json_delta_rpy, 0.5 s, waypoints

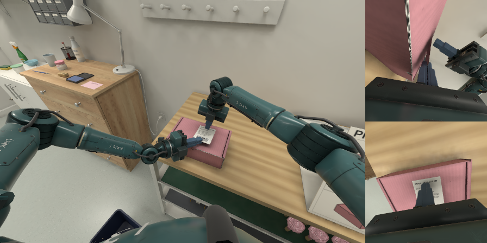R 600 0 962, 10 11 -99, -20 -97 -13, 0. L 511 31 957, 60 -78 -17, 23 -4 97, 0. Base. Head 12 41. Camera 112 17 1406, 74 15 -66, 20 -98 0

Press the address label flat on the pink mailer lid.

{"right": {"position": {"x": 0.0, "y": -0.3, "z": -16.5}, "rotation": {"roll": 0.0, "pitch": -0.2, "yaw": 0.0}}, "left": {"position": {"x": 0.3, "y": 0.0, "z": -1.2}, "rotation": {"roll": 0.2, "pitch": 0.5, "yaw": -0.1}}, "base": {"forward": 0.0, "left": -0.2, "turn_left": 0.0}}
